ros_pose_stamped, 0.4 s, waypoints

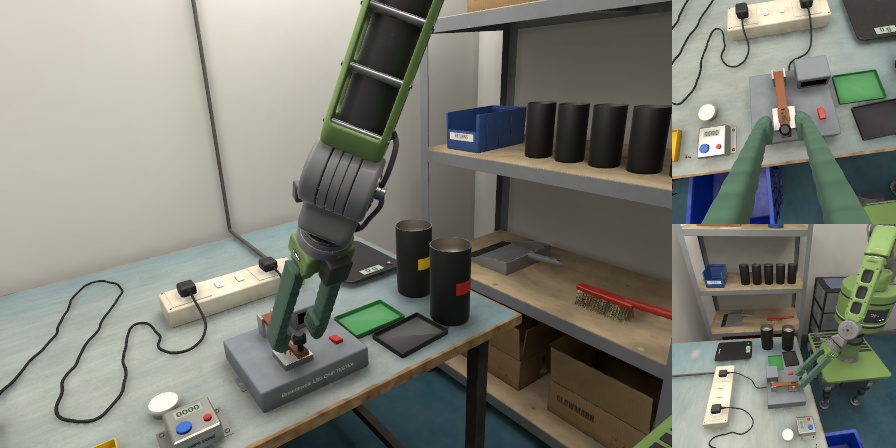R 511 -516 114, -1 -53 -85, -100 1 0, 40. Camera 763 63 502, -47 -82 -33, -85 52 -7
pose: {position: {x: 0.5107, y: -0.5158, z: 0.1136}, orientation: {x: 0.678, y: -0.683, z: 0.192, w: 0.195}}
gripper: {position: 0.0399}

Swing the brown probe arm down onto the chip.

pose: {position: {x: 0.5125, y: -0.4937, z: 0.1636}, orientation: {x: 0.676, y: -0.681, z: 0.196, w: 0.199}}
